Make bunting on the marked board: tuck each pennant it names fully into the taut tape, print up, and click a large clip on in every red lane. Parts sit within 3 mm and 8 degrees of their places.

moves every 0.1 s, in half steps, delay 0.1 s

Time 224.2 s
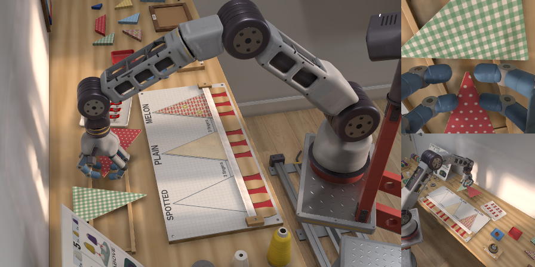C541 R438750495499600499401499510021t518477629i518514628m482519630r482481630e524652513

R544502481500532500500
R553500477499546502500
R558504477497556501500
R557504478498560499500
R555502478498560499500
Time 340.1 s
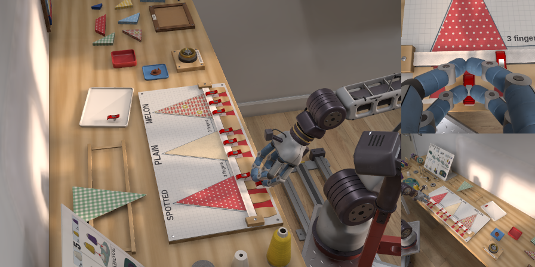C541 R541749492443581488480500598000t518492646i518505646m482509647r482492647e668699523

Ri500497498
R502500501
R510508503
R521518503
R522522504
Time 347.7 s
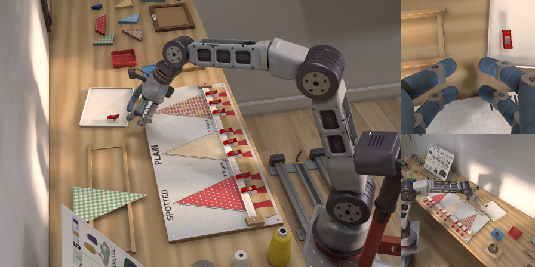C541 R451746555446584496492500600024t518480646i518520647m482520646r482480646e572688523

R418508561
R436508545
R458506529
R481502513
hold
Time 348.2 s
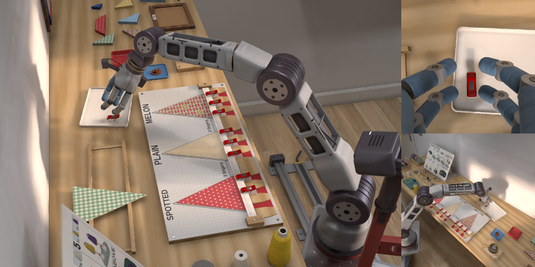C541 R432747568446584496493500600024t518480646i518520647m482520646r482480646e552701533

R500498500
hold
Rt500501500i500499500m500499500
R500508500t500505500i500495500m500496500r500504500
R500516500m500495500
R500526500500502500500t500505500i500495500r500504500
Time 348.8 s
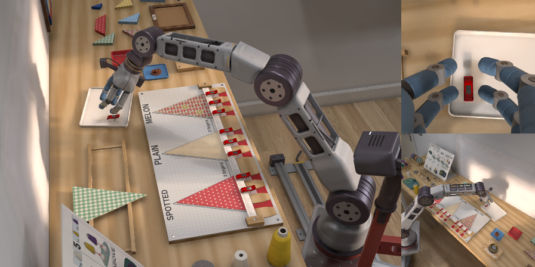C541 R432748569446584496493500600022t518481646i518519647m482519646r482480646e552702534

R500534500t500505500i500495500m500495500r500504500
R503532499501502498500t500505500i500495500m500495500r500504500
R503522499t500505500i500495500m500495500r500504500
R500510500t500505500i500495500m500495500r500504500
Rt500505500i500495500m500495500r500504500
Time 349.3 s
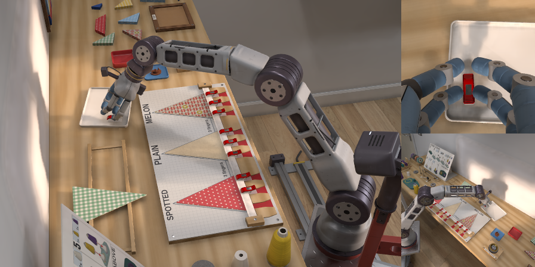C541 R432755569447584497495500600006t518490646i518511647m482512647r482487646e552701533

Rt500505500i500495500m500495500r500504500
Ri500495500m500495500r500499500
Rt500503499i500495498m500495498r500504499
Rt500504498i500493497m500494497r500507498
hold
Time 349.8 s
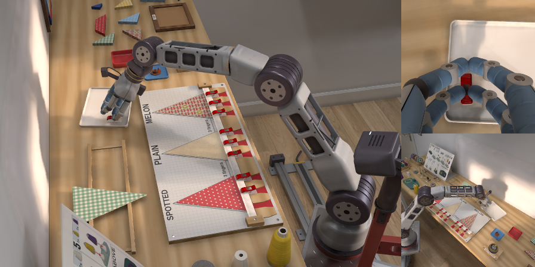C541 R432755569447584497495500600000t518494647i518507648m482507647r482488647e552701533

Rm500495498r500507498
R500490500
R504474497
R523456480
R548450461500498500500
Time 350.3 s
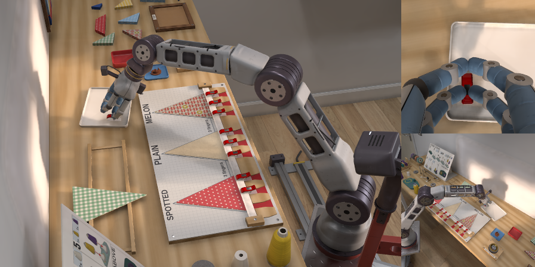C541 R432753569447584497495500600000t518494647i518507647m482507647r482490647e552701533

R569460444
R581482437500498500500
R586494430500496500500t500503498i500495497
R587498429
R587500429500496500500
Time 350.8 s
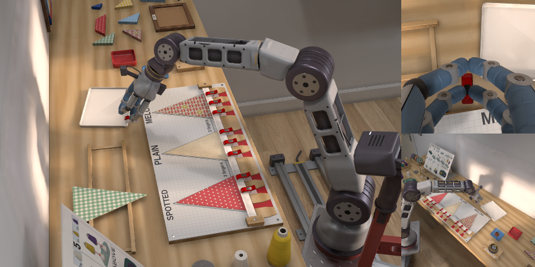C541 R450745554446584497493499600000t518494647i518507647m482507647r482490647e572689523

R588500431501496498500i500495498
R588500431499496497500
R587500429498496499500
R586500430498494499500t500503499i500495498
R586500430
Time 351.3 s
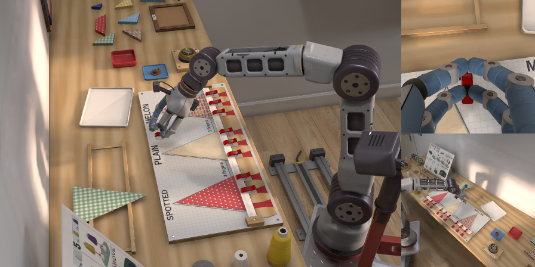C541 R476745534446584495489499599000t518494646i518507646m482507647r482490647e602681510

R586500430499496497500
R586500430501494498500
R586500430
R586500430498496499500t500502498i500496498
R586500430498496499500
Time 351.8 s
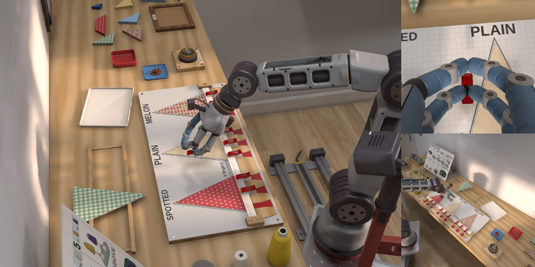C541 R497746517446584493486499599000t518494646i518507646m482507647r482490647e623681506

R586500430498496499500
R586500430500494500500
R586500430t500503499
R586500430499496497500
R585500430
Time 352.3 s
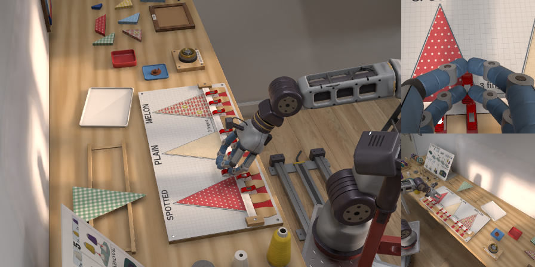C541 R523746496446584491482499598000t518494646i518506646m482507647r482490647e652689514

R581506432
R577514437498498499500
R558518452
R536518471t500502499
R516512485
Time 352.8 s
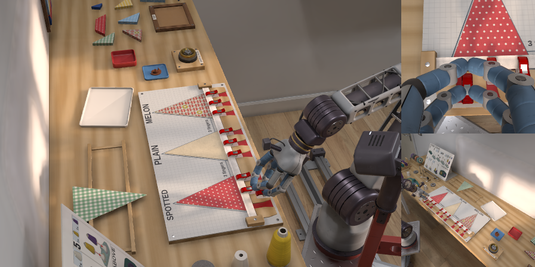C541 R541748482447584490481500598000t518494646i518506646m482507647r482490647e657695534

hold
R500500500500498500500
hold
hold
R513510504
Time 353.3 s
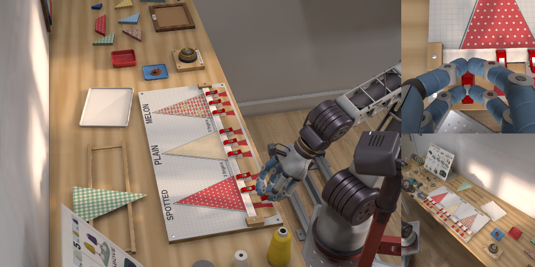C541 R543750480447584489480500598000t518493646i518506646m482507647r482490647e656695537

R524518509
R524520509
R513518504
R500512500
R487506496
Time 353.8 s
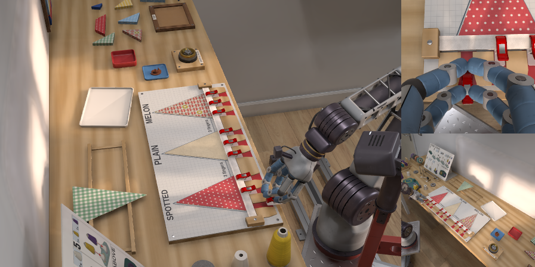C541 R547753482447584489480500598000t518493646i518506646m482507647r482490647e659698541

R472504493
R461502493
R457502493
R460502492
R468502493
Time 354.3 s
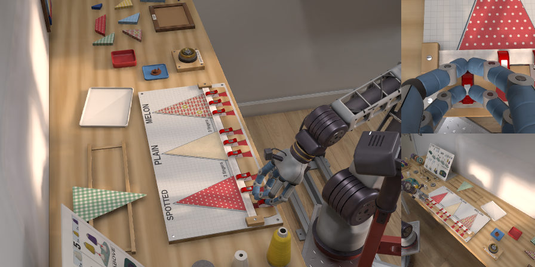C541 R539754480447584489480500598000t518493646i518506646m482508647r482490647e653693532

R476502495
R486502498
hold
hold
hold
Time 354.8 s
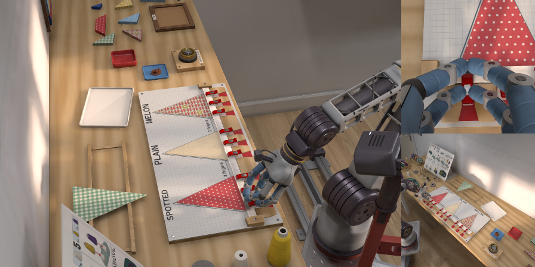C541 R535754479447584489480500598000t518493646i518506646m482508647r482490647e651691530

hold
R500500500t500500499i500500499m500497498r500504498
R500498500t500494500i500505500m500502499r500500499
R500496500t500490501i500510501m500506500r500496500
R503494499m500507500
R508490502t500495501i500506501
R521494503t500499500i500502500m500503500
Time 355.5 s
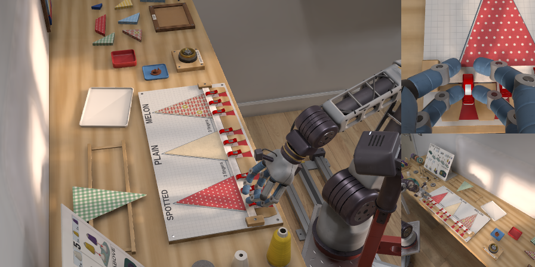C541 R535753479447584489480500598015t518484647i518515647m482513646r482487647e651691530

R529500505499500497500t500501500
R529502505i500499500
R521502503
R513502502
Rt500501500i500499500
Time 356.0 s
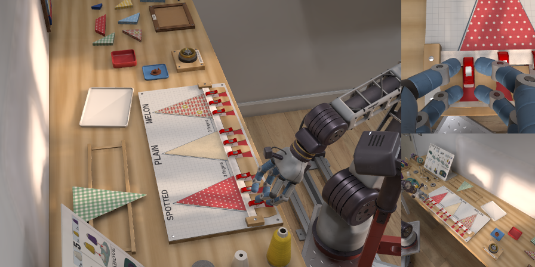C541 R542752480448585489480500598015t518485647i518515647m482515646r482486647e655694535

R500500500
hold
Rt500501500i500498500m500499500r500502500
R498504499t500505500i500495500m500495500r500505500
R498510499i500494500r500505500
R500512500t500505500i500494500m500495500r500506500
R500510500t500505500i500494500m500495500r500506500
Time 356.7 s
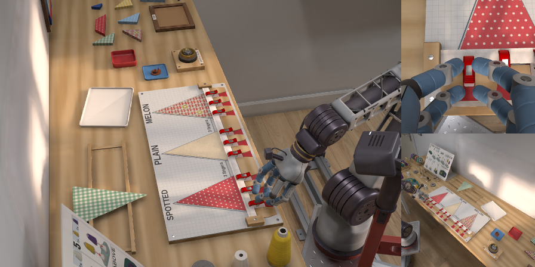C541 R542753480448585489480500598006t518489647i518511647m482512647r482489647e655694535

R494506499t500505500i500495500m500495500r500505500
R490502497t500504500m500495500
R490500497t500504498i500494497m500495498r500506497
R490500497t500505498i500492497m500494497r500508497
R489500499m500494497
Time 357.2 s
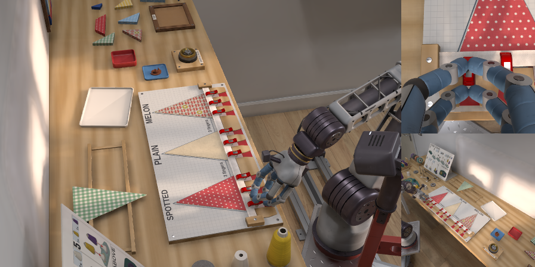C541 R540755480448585489480500598000t518494647i518507648m482507647r482494647e654693533

R489500499
R488500497
R487500496
R484500497t500504498i500493497m500495498r500506497
R500500500499500502500
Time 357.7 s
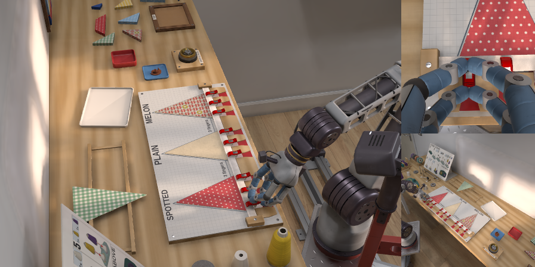C541 R539755479449585489480500598000t518494647i518506647m482507646r482495647e652692532

hold
Rm500495498
Rt500503498i500494497r500505498
Rm500496498
hold
R500498500t500503498i500496497m500497498r500504498
R507492503501500503500t500493500i500506500m500506500r500493500
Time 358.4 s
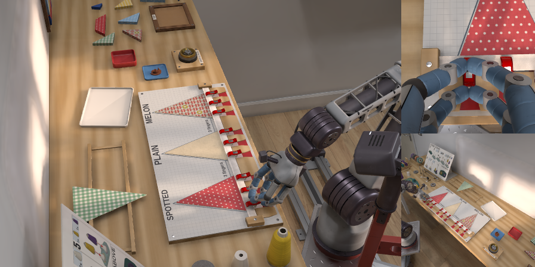C541 R539755479449585489480501598000t518493646i518506647m482507646r482495646e653692532

R515482505500500504500t500477501i500523501m500522501r500476501
R516456503499500506500t500474501i500532501m500531501r500467501
R511428501497500510500t500475500i500528500r500472500
R509408500497500516500
R507402499498500519500
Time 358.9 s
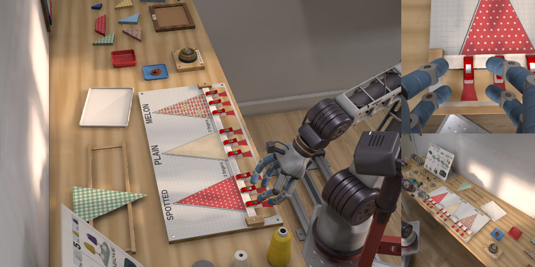C541 R542743480443582488480500598054t518465647i518535647m482535647r482465647e657697539

R506406501499500517500r500498500
R504420502498500514500
R502444501497500510500t500501500i500499500
R500466500m500499500r500501500
R500484500
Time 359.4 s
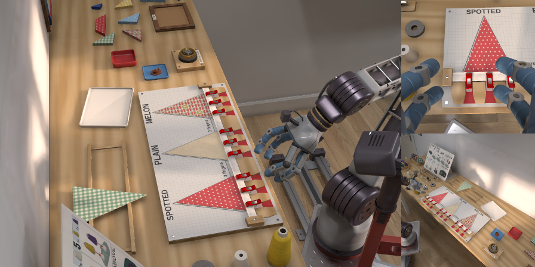C541 R543723480434574487480500598062t518461647i518539647m482539647r482461647e658699544

hold
hold
hold
hold
hold
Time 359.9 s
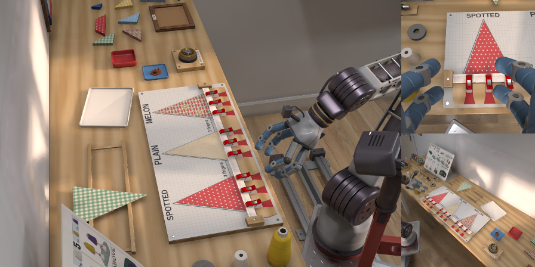C541 R543721480433573487480500598061t518462647i518538647m482538647r482462647e657698544

hold
hold
hold
hold
hold
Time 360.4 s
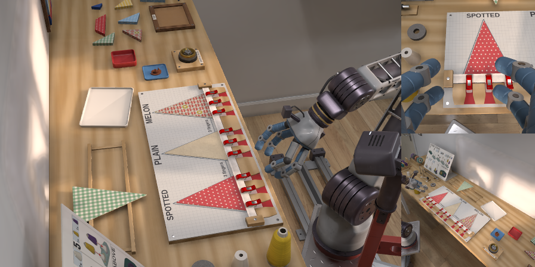C541 R543721480433573487480500598061t518462647i518538647m482538647r482462647e657698544

done
